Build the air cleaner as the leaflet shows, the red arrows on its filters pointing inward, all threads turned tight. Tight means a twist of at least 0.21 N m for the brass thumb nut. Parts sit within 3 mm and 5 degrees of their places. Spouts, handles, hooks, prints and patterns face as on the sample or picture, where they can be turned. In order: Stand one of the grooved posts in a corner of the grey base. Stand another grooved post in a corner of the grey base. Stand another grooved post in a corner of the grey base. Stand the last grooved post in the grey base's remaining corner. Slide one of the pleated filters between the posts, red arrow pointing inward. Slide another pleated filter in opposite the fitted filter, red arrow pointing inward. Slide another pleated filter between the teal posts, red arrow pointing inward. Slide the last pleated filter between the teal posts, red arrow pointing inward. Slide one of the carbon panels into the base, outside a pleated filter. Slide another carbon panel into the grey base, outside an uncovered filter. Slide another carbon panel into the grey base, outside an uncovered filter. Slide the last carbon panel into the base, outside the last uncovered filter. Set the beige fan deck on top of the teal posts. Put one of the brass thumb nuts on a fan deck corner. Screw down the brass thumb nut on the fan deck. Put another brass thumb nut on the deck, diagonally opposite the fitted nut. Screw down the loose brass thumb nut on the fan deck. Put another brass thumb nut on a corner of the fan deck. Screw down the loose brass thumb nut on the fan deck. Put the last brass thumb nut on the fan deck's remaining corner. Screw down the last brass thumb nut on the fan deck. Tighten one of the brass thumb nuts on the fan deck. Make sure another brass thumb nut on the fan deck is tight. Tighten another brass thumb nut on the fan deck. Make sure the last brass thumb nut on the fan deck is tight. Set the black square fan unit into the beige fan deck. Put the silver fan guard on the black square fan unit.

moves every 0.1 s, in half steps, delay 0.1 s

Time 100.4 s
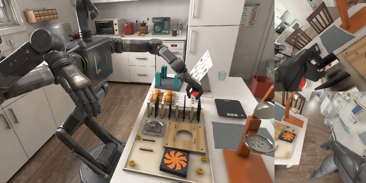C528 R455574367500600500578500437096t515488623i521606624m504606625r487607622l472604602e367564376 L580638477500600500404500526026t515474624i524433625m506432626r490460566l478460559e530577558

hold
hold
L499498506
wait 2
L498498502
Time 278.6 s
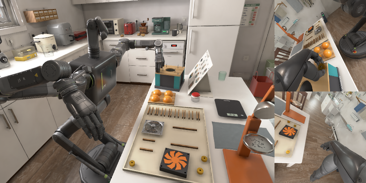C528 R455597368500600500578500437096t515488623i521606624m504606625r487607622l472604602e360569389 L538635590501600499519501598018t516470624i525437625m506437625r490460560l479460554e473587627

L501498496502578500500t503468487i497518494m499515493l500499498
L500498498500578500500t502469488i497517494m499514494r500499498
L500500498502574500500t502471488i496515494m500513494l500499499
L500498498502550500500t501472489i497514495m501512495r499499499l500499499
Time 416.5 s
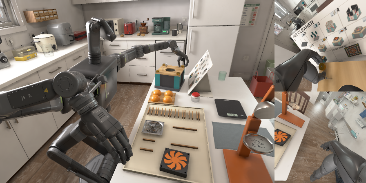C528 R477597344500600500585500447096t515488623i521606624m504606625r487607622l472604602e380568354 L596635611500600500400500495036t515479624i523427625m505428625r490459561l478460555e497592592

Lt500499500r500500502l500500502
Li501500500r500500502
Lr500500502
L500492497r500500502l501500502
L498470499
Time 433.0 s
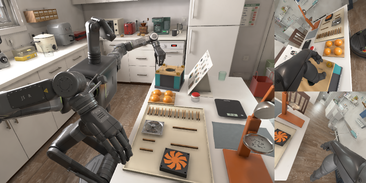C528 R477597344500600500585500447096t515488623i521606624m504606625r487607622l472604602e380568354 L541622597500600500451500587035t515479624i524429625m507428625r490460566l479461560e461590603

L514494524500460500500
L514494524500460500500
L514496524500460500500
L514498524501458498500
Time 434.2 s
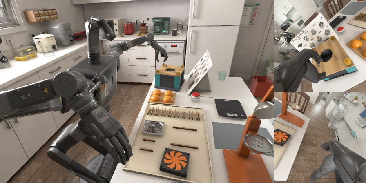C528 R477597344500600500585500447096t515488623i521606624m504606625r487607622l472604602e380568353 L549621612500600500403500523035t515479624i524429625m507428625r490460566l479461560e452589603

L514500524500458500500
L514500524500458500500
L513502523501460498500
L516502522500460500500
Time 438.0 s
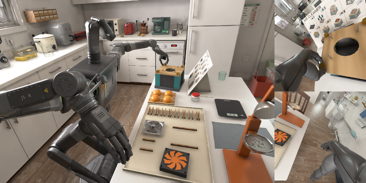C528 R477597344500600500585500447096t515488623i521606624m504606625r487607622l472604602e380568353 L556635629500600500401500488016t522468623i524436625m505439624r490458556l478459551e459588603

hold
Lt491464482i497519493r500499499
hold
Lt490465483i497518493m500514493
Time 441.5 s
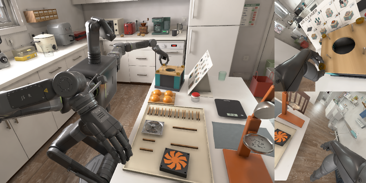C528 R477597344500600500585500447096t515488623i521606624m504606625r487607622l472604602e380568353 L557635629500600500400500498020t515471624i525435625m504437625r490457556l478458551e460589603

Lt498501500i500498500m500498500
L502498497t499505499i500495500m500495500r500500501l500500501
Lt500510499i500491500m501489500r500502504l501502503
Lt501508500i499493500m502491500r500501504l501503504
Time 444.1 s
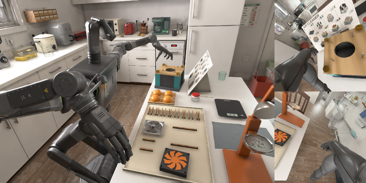C528 R477597344500600500585500447096t515488623i521606624m504606625r487607622l472604602e380568353 L557626629500600500400500499096t514534609i521372609m504372610r487384612l470393599e461588603

Lt501504496r500483493l499470483
Lr500489494l501490490
L500490490500502500500t500496504i500505504m500505504r500498501l502499499
L499474472
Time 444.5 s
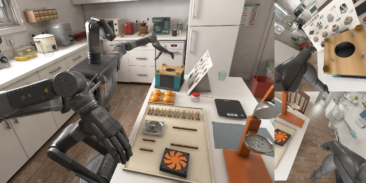C528 R477597344500600500585500447096t515488623i521606624m504606625r487607622l472604602e380568353 L557625628500600500400500500096t515534609i521373609m504372610r488373608l470377586e461588603

L497468445500504500500t500496504i500504504m500504504r500503503
L493474414500508500500t500495503i500501501m500501500
L491488391502514501500t500500501m500501501
L491498381500520500500t500496502i500503501m500502501
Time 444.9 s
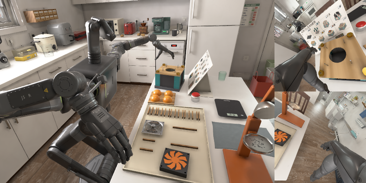C528 R477597344500600500585500447096t515488623i521606624m504606625r487607622l472604602e380568353 L555621613501600501400500505096t515530612i521375611m504375612r488375609l471379588e456587603

L492506380499526502500t500489506i500507504m500504502e487504500
L492510380499528502500t500500499i500499500m500499500e493504499
L492510380500530500500t500505497i500497499m500498500e500504500
L491512381499530502500
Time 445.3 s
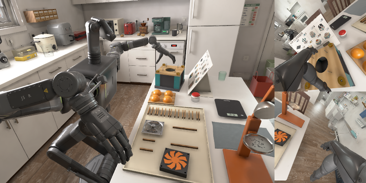C528 R477597344500600500585500447096t515488623i521606624m504606625r487607622l472604602e380568353 L553623589500600501403500524096t515528613i521377612m504375613r488375609l471379588e455588603

L492510380497532500500
L492512380499532502500
L491512381500530500500
L491512381500530500500
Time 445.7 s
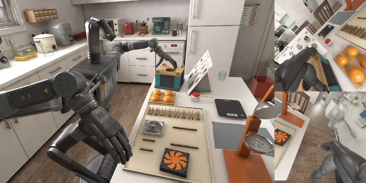C528 R477597343500600500585500447096t515488623i521606624m504606625r487607622l472604602e380568353 L551626562500600501412500547096t515531611i521376612m504375613r488375609l471379588e459588603

L491512381499530502500
L492512380499532502500
L491512381500532500500
L491512381498532499500
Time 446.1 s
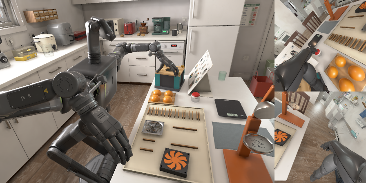C528 R477597343500600500585500447096t515488623i521606624m504606625r487607622l472604602e380568353 L549628541500600501422499563096t515531611i521376612m504375613r488375609l471379588e469589602

L491512381499530502500
L491512381499530502500
L491512381500530500500e590510469
L491512381498530499500
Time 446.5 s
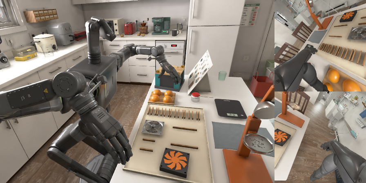C528 R477597343500600500585500447096t515488623i521606624m504606625r487607622l472604602e380568354 L547631516500600501438499578096t515531611i521376612m504375613r488375609l471379588e486592597

L492510383500530500500
L491512381499532502500
L492512383500532500500
L492512383500530500500e591510429
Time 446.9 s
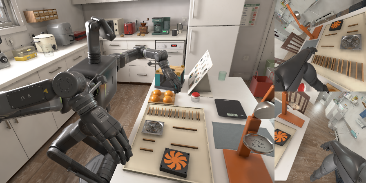C528 R477597343500600500585500447096t515488623i521606624m504606625r487607622l472604602e380568354 L544634489500600501459499591096t515531611i521376612m504375613r488375609l471379588e506594586

L491512381500530500500e587506421
L490512383497530500500e579508412
L490512383497530500500
L491512384500530500500
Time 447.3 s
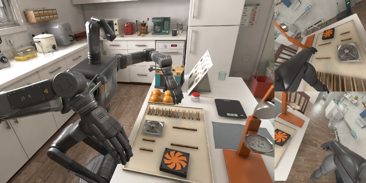C528 R477597343500600500585500447096t515488623i521606624m504606625r487607622l472604602e380568354 L542636465500600501479499598096t515531611i521376612m504375613r488375609l471379588e523596568

L490512383500530500500
L490512383498532499500
L490512383497530500500e540508389
L491510384497530500500
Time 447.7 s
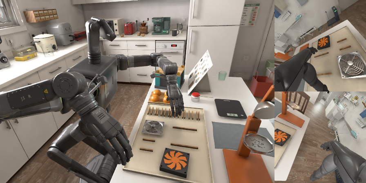C528 R477598343500600500585500447096t515488623i521606624m504606625r487607622l472604602e380568354 L540639441499600501501499600096t515531611i521376612m504375613r488375609l471379588e534599545

L490510386498530499500
L490512386498530499500
L488512385500530500500
L490512383500528500500
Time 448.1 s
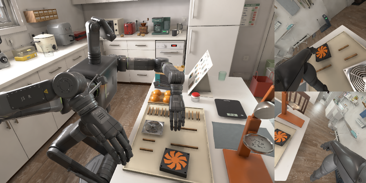C528 R477598343500600500585500447096t515488623i521606624m504606625r487607622l472604602e380568354 L538642417499600501522499598096t515531611i521376612m504375613r488375609l471379588e537601519

L490514386498526499500e483504372
L490516386497520500500e476492375
L491522394498514499500e467486383
L492532403498510499500e459498390
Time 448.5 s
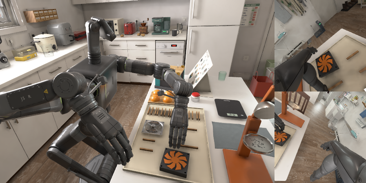C528 R477598343500600500585500447096t515488623i521606624m504606625r487607622l472604602e380568354 L536646394499600501535499594096t515531611i521376612m504375613r488375609l471379588e532600494

L494536427
L497540462498502499500
L501532488
hold
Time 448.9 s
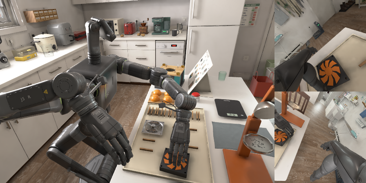C528 R477598343500600500585500447096t515488623i521606624m504606625r487607622l472604602e380568354 L535653386500600501537499593096t515531611i521376612m504375613r488375609l471379588e526603482

L502504504
hold
hold
hold
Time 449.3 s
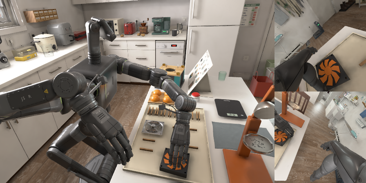C528 R477598343500600500585500447096t515488623i521606624m504606625r487607622l472604602e380568354 L535654386500600501537500593096t515531611i521376612m504375613r488375609l471379588e527604482

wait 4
L498496503
hold
hold
hold
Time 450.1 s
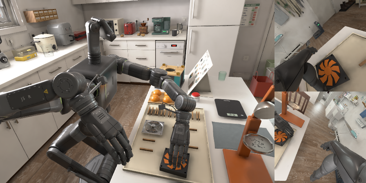C528 R477598343500600500585500447096t515488623i521606624m504606625r487607622l472604602e380568354 L535653387500600501537500593096t515531611i521376612m504375613r488375609l471379588e527604483

L502522507
L505544509
L505562509
L504562505
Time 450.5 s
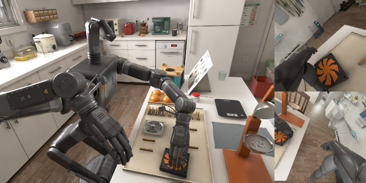C528 R477598343500600500585500447096t515488623i521606624m504606625r487607622l472604602e380568354 L536661388500600501537500593096t515531611i521376612m504375613r488375609l471379588e526608483

L500556503
L499544502
L499524502
hold
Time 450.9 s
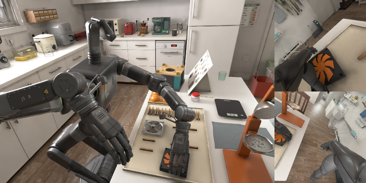C528 R477598343500600500585500447096t515488623i521606624m504606625r487607622l472604602e380568354 L536670388500600501537499593096t515531611i521376612m504375613r488375609l471379588e524614482

hold
hold
Lt500495503i500505504m500506504r500505504l501505505
hold
Lt500496503i500505504m500506504r500505504l501504504
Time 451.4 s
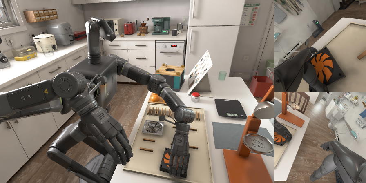C528 R477598343500600500585500447096t515488623i521606624m504606625r487607622l472604602e380568354 L536671388500600501537500593096t515528613i521379615m504379616r488378612l471383592e524614482

Li500506504m500505504r500506504l500504504
Lt500499501i500506504m500505504r500506504l500504504
Lt500498501i500506504m500505504r500506504l500505504
Lt500497502i500501500m500506503r500505503l500505504
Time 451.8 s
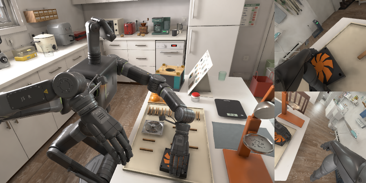C528 R477598343500600500585500447096t515488623i521606624m504606625r487607622l472604602e380568354 L536671388500600501537500593096t515526615i521384619m504384620r488384617l472387596e524614482

Lt500496502i500499499m500506503r500505503l500504503
Lt500495503m500506503r500505503l500504503
Li500501501m500501500l500504503
Lt500491504i500506503m500503500r500503501
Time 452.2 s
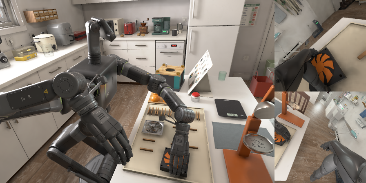C528 R477598343500600500585500447096t515488623i521606624m504606625r487607622l472604602e380568354 L536670388500600500537500593096t515522618i521385618m504389623r488389620l472393600e524614482

Lt500483505i500510504m500505500r500504501
L500486500t499481505i500510503m500507501r500505502e501484498
L500460500i500511504m500510502r500505501l500501501
L503434515497498500500t497481504i500512504r501506502l500502501
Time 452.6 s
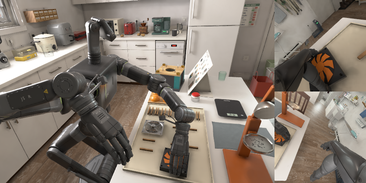C528 R477598343500600500585500447096t515488623i521606624m504606625r487607622l472604602e380568354 L536668387500600501537499593096t517518620i521387620m504388623r487388620l472395602e525611482

L505420542499496502500m501511503r501507502
L510424571500494500500t496483504m501512503r501506502
L513438594500492500500e543468602
L515458608499486502500e539474616
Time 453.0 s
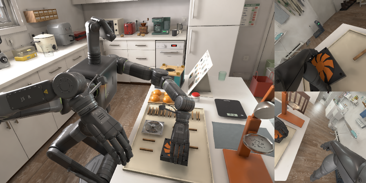C528 R477598343500600500585500447096t515488623i521606624m504606625r487607622l472604602e380568354 L537655397500600500534500594096t516518620i521387620m504388623r488388620l472397603e533604498

L516468613500480503500
L516472613502478501500
L516472613502476501500
L516476613502474501500t496483504i500513505r501507502e498478617
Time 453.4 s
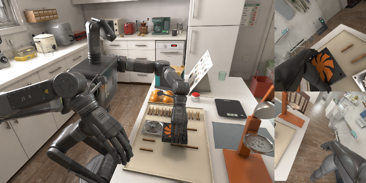C528 R477598343500600500585500447096t515488623i521606624m504606625r487607622l472604602e380568354 L541648420500600500521500598096t516519620i521387620m504388623r488388620l472397603e537601523

L516476616500474500500e489476618
L516476613500474500500e480480614
L516476616502474501500e472484610
L517474615502474501500t496483503i499513504e465482607
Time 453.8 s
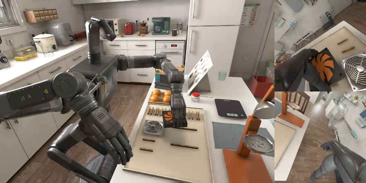C528 R477597343500600500585500447096t515488623i521606624m504606625r487607622l472604602e380568354 L544644443500600499502501600096t515519620i522387620m504389624r488389620l472397603e533597547

L517476615502474501500e457484604
L517476615500476503500e450486600
L517476615500476503500e444486595
L516476613500474500500e437486591
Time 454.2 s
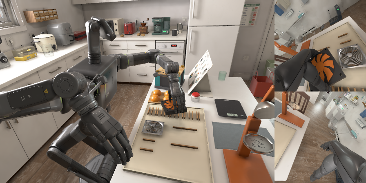C528 R477598343500600500585500447096t515488623i521606624m504606625r487607622l472604602e380568354 L547639466499600500484500599096t515518620i521387620m504388624r488388620l472397603e523594568

L517474615500474500500e431488586
L517476615502474501500t495485503m501512502e428490576
L517476615502474501500e426490569
L516476613502474501500e422490564
